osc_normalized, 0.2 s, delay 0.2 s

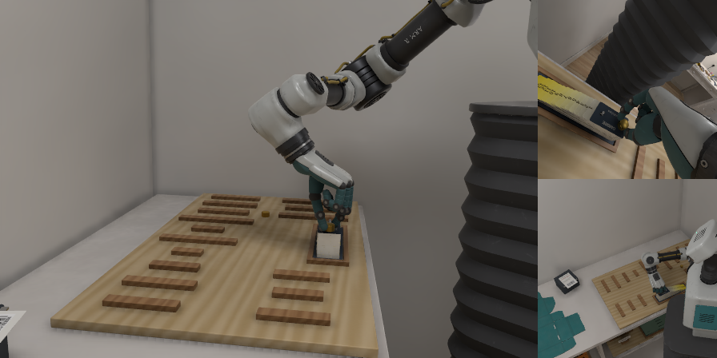R 217 -342 86, -1 1 -100, -61 79 2, 0, tips 3 37 124, 27 56 124, 6 45 70, -10 42 62, -21 41 56. Base. Camera 907 210 341, -68 -71 -20, -72 69 2

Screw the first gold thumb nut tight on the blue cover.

[0.000, 0.000, 0.000, 0.000, 0.000, 0.000, 1.00, 0.003, 0.004, -0.007, -0.002, -0.001, -0.007, 0.000, 0.000, 0.000, 0.000, 0.000, 0.000, 0.000, 0.000, 0.000, 0.000, 0.000, 0.000]
